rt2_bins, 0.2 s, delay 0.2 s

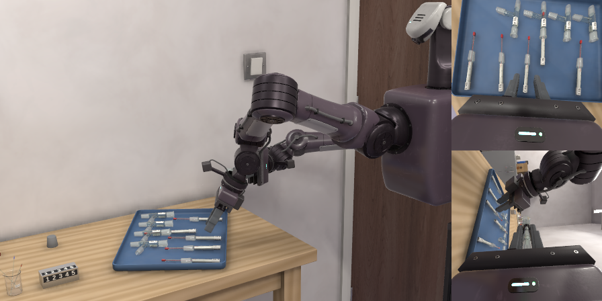R 449 371 149, -34 94 0, 0 0 100, 15. L 364 513 50, 26 42 -87, 85 -53 0, 30. Camera -916 1176 633, 84 -47 -25, -50 -87 -3

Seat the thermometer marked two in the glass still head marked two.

0 128 128 128 128 128 128 255 129 131 121 128 128 128 213
